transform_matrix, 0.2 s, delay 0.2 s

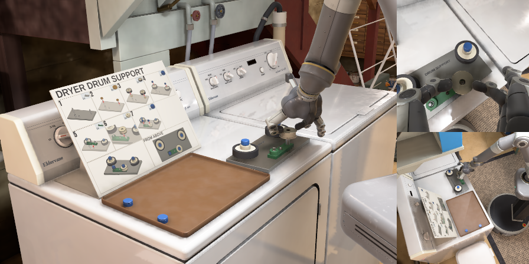R 678 -51 73, 60 -8 -80, -8 -100 3, 39, tips 0 -33 158, 30 96 176, 0 29 161, -30 97 176. Camera -501 694 579, 88 -34 -35, -37 -93 -3
matrix: 0.796 -0.080 0.600 0.678 -0.043 -0.996 -0.075 -0.051 0.604 0.034 -0.796 0.073; gripper: 0.039; thumb: 0.000 -0.033 0.158; index: 0.030 0.096 0.176; middle: 0.000 0.029 0.161; ring: -0.030 0.097 0.176

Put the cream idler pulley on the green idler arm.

matrix: 0.795 -0.081 0.601 0.678 -0.044 -0.996 -0.077 -0.052 0.605 0.035 -0.796 0.062; gripper: 0.024; thumb: 0.000 -0.022 0.154; middle: 0.000 0.014 0.154; ring: -0.030 0.098 0.175
